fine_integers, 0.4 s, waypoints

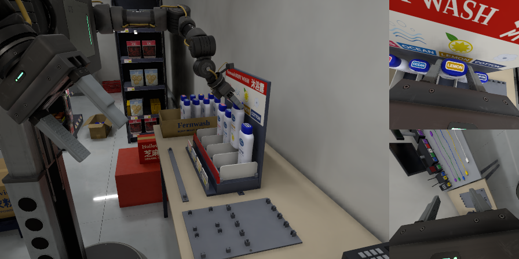R 313 -563 474, 63 -14 -77, -75 16 -64, 70. L 674 111 307, 68 9 -73, 14 -99 0, 57. Base. Camera 417 -879 607, 7 92 -38, 100 -8 -1
31254,-56262,47448,-16358,20329,-7382,7024,67414,11121,30728,-28711,-1983,-11361,5710,0,0,0

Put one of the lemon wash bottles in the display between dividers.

31207,-56276,47457,-16353,20326,-7383,7024,67316,11094,26390,-28714,-1978,-11376,4760,11,1,1
